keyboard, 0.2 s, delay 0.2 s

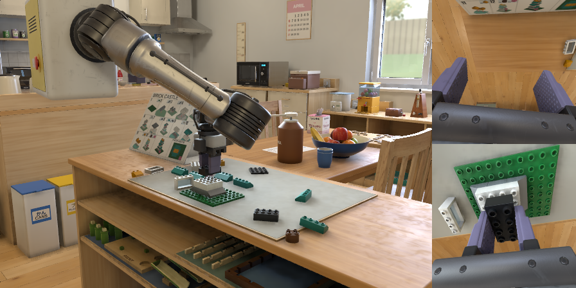R -21 319 1215, 1 100 0, 66 0 -76, 30. L -347 80 1808, 0 100 0, 50 0 -87, 94. Base. Camera 413, 0 20 98, 100 1 0

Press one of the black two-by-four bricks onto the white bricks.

R> x12
